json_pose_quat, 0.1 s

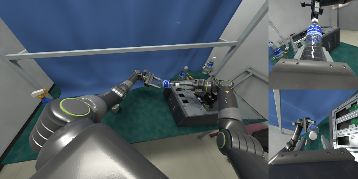R 689 55 282, -1 91 -41, 50 -35 -79, 55. L 691 210 208, 26 -95 -19, -91 -17 -37, 57. Camera 123 50 707, 56 42 -71, 60 -80 0
{"right": {"position": [0.689, 0.055, 0.282], "rotation": [0.526, -0.811, -0.219, -0.135], "gripper": 0.055}, "left": {"position": [0.691, 0.210, 0.208], "rotation": [0.280, 0.512, -0.579, 0.570], "gripper": 0.057}}

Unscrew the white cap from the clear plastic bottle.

{"right": {"position": [0.690, 0.073, 0.275], "rotation": [0.526, -0.811, -0.219, -0.134], "gripper": 0.049}, "left": {"position": [0.690, 0.210, 0.209], "gripper": 0.054}}
